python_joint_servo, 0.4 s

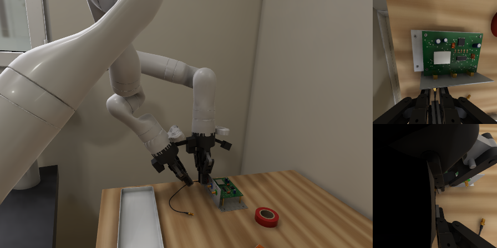R joints 17 42 -40 107 83 55 60, 549 -74 52, 57 -13 -81, -22 -98 0, 1. L joints 34 58 1 45 -11 74 -20, 604 -82 55, -4 -16 -99, -18 -97 17, 16. Camera 236 -654 425, 44 85 -28, 89 -45 5
right.servo_j([0.300, 0.728, -0.692, 1.864, 1.443, 0.958, 1.052])
right.gripper.move(0.001)
left.servo_j([0.586, 1.008, 0.026, 0.787, -0.185, 1.293, -0.342])
left.gripper.move(0.016)

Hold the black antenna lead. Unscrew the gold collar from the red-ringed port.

right.servo_j([0.299, 0.728, -0.692, 1.865, 1.445, 0.957, 1.051])
right.gripper.move(0.000)
left.servo_j([0.696, 1.092, 0.120, 0.590, -0.078, 1.472, -0.447])
left.gripper.move(0.001)
